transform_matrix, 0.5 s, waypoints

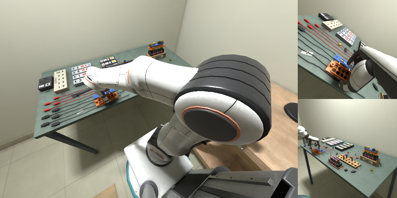R 520 144 61, 4 -1 -100, 100 -2 4, 50, tips 21 18 177, 21 115 178, 9 62 105, -14 57 94, -30 56 84. Base. Camera 3 117 588, 50 -32 -80, -54 -84 0
matrix: 0.023 0.999 0.040 0.520 1.000 -0.022 -0.008 0.144 -0.007 0.040 -0.999 0.061; gripper: 0.050; thumb: 0.021 0.018 0.177; index: 0.021 0.115 0.178; middle: 0.009 0.062 0.105; ring: -0.014 0.057 0.094; little: -0.030 0.056 0.084
base: 0.000 0.000 0.000

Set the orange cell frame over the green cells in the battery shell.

matrix: 0.022 0.999 0.040 0.523 1.000 -0.022 -0.008 0.143 -0.007 0.041 -0.999 0.054; gripper: 0.045; thumb: 0.021 0.023 0.177; index: 0.021 0.110 0.178; middle: 0.009 0.061 0.105; ring: -0.014 0.058 0.093
